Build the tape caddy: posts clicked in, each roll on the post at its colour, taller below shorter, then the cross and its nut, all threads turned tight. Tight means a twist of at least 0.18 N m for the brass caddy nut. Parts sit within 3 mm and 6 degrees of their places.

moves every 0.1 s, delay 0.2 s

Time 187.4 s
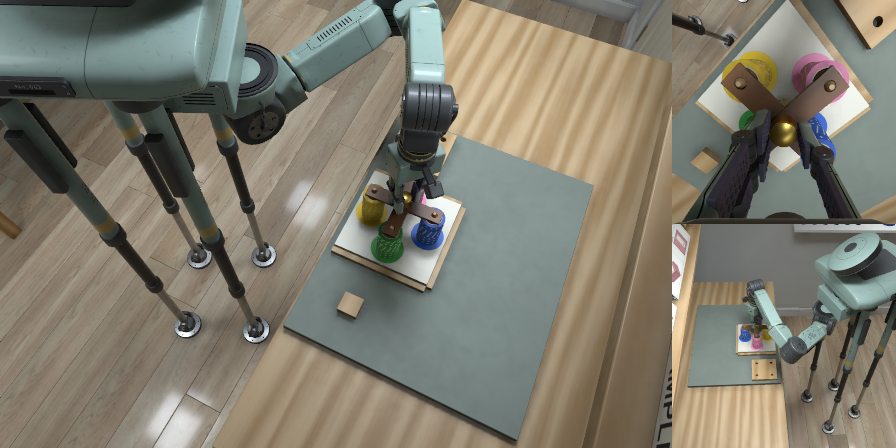C561 R531703378500600500600500504027e531665465

R499501500500555500500e500500501
R499501501500556500500e501503500
R499501501500554500500e500502501
R499501501500555500500e498498502
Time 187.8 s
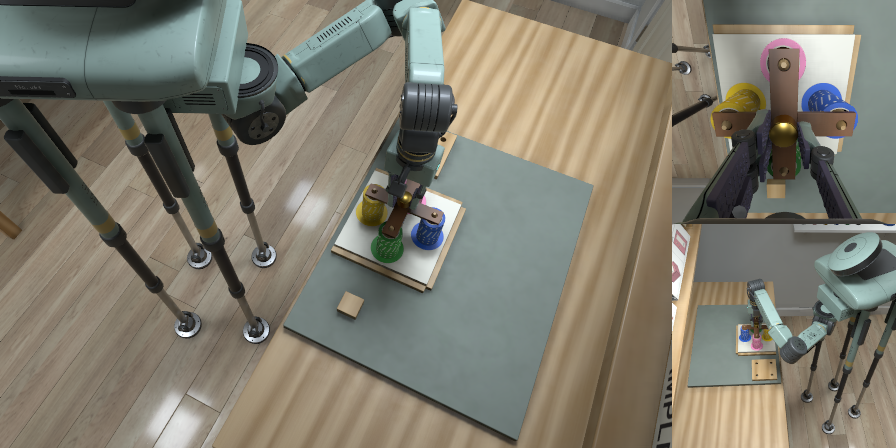C561 R531703378500600500579500438027e531665465

R499501501500555500500e500500501
R499501502500556500500e500501501
R500501502500555500500e498498502
R500501502500555500500e499500501
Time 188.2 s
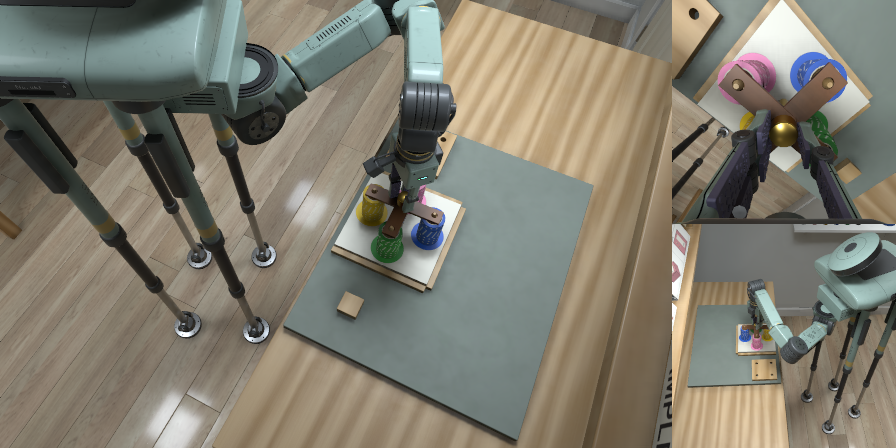C561 R530703378500600500500500400027e531665465

R500501502500556500500e500502500
R500501502501556500500e500500500
R501501501501555500500e502503499
R501501501500551500500
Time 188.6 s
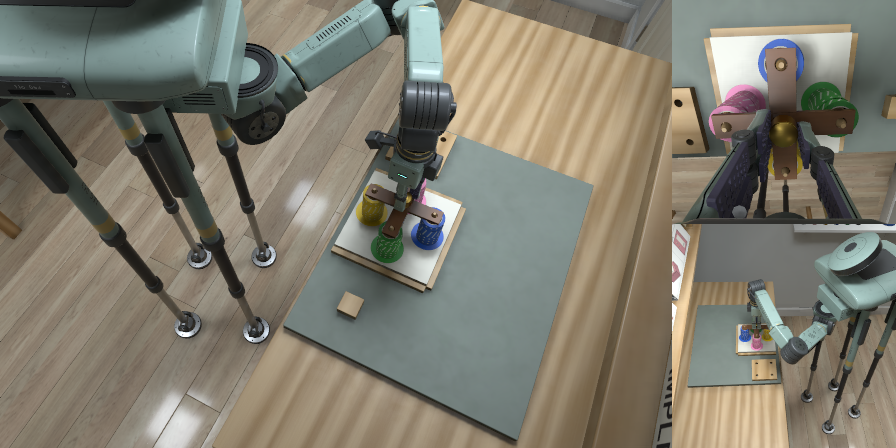C561 R530703378500600499435500424027e531665466

R501501501500534500500
hold
hold
hold
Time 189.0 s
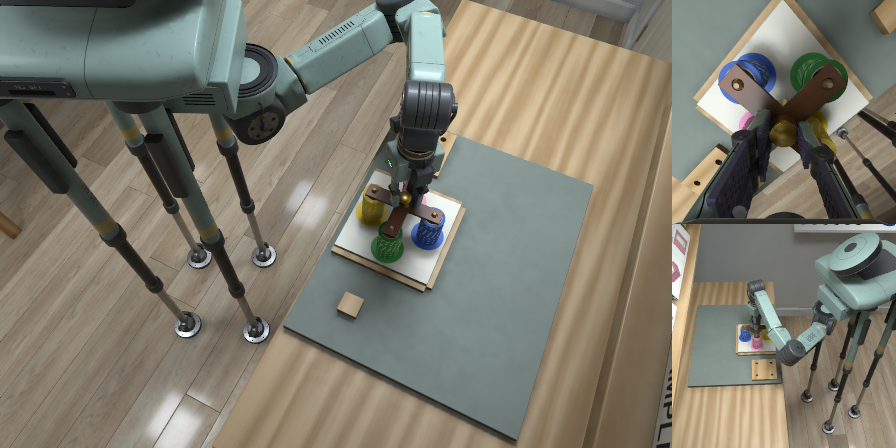C561 R531703378500600500404500473027e533670464

R500501501500500500510
R500501501500500500509
hold
hold
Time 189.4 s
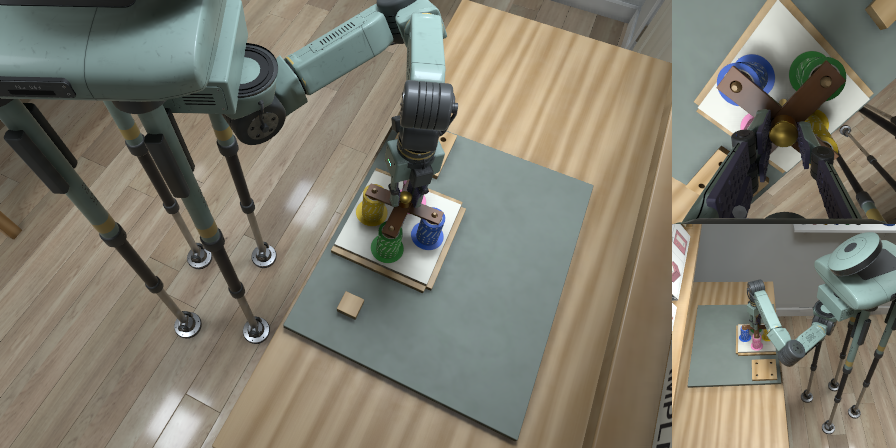C561 R531703379500600500404500473033e533670465

R500500499
R500500498
R500500498500487500500
R500500499501465500500
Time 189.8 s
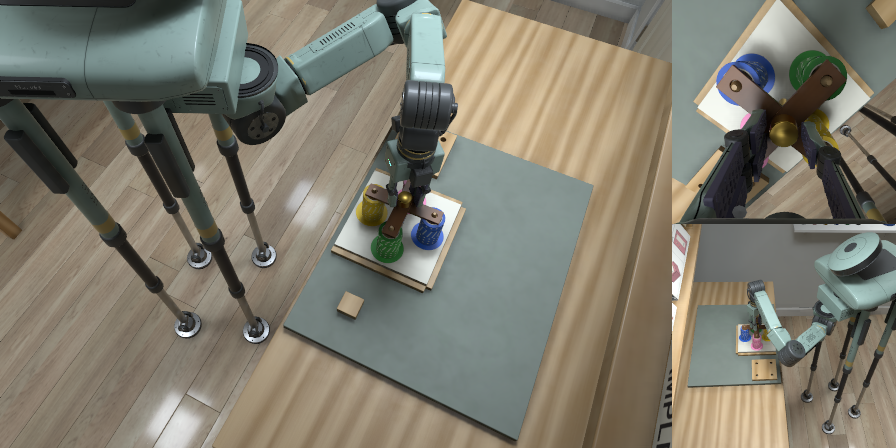C561 R531703378500600500404500473036e533670464

R500499499501449500500e485470507
R500499499500444500500
R500500500500442500500e485476506
R500500500500443500500e492488503
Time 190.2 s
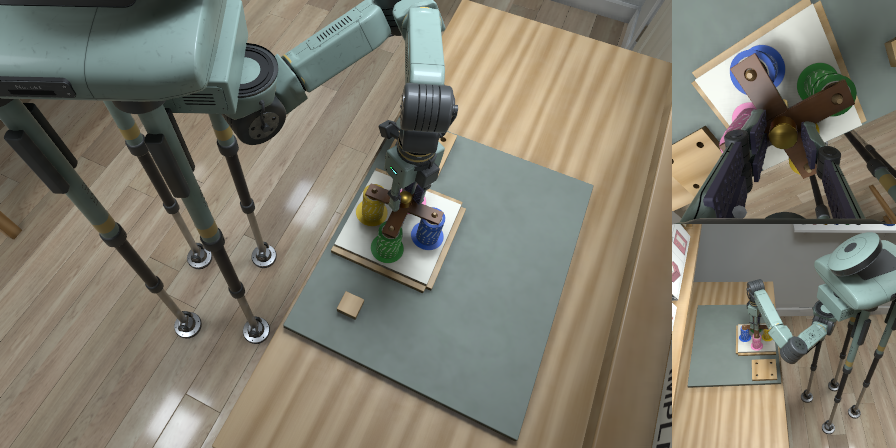C561 R531703378500600500431500428036e528660466

R500500500500443500500e499498501
R501500500500443500500e503504500
R500500500500442500500e499499501
R500500500500442500500e498498501
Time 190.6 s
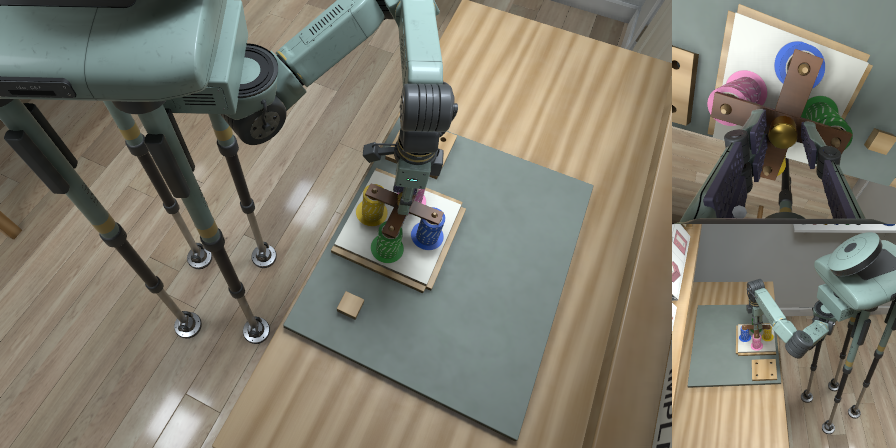C561 R531703378500600500517500401036e526657467

R500500500500442500500e500501500
R500500500500442500500e502503500
R500500500500443500500e499499500
R500500500500443500500e499499500
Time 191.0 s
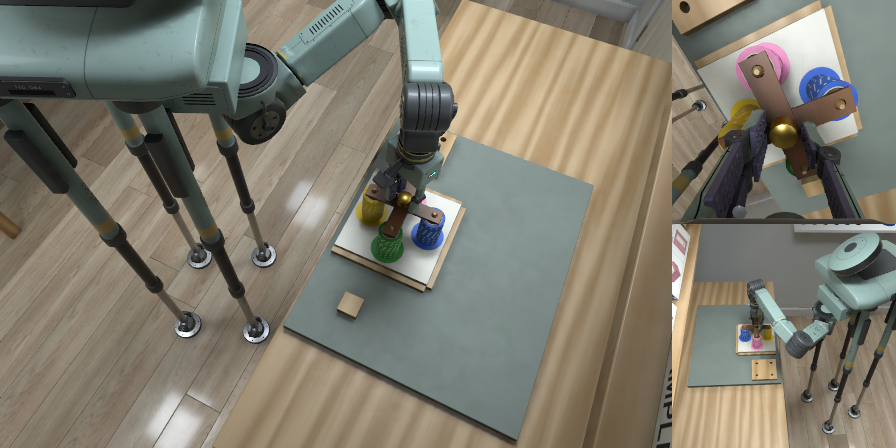C561 R531703378500600500585500447036e526657467

R500500500500443500500e500500500
R500500500500443500500e500499500
R500500500500443500500e501501500
R500500500500443500500e502504500
